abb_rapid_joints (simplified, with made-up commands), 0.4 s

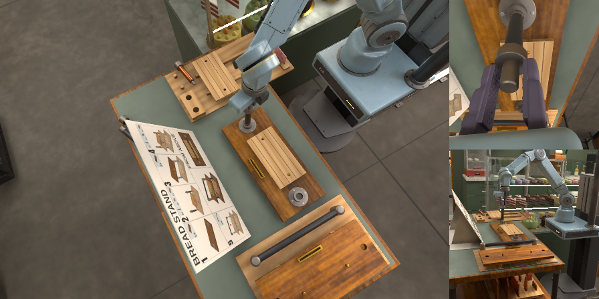R joints 25 34 42 97 -45 69 -96, 573 27 175, 1 -1 -100, -98 -22 0, 24. Torso joints 523. Base. Camera 799 329 853, -11 -30 -95, -87 49 -5
MoveAbsJ [25.4,34.0,42.1,97.1,-45.4,69.1,-95.8], v10, fine, tool0;
g_MoveTo 24.3;
Set_torso [522.8];
Set_base [0.0,0.0,0.0];

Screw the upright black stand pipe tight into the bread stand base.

MoveAbsJ [29.8,37.4,49.7,95.8,-52.3,72.7,-129.7], v80, fine, tool0;
Set_base [-0.1,0.0,0.0];
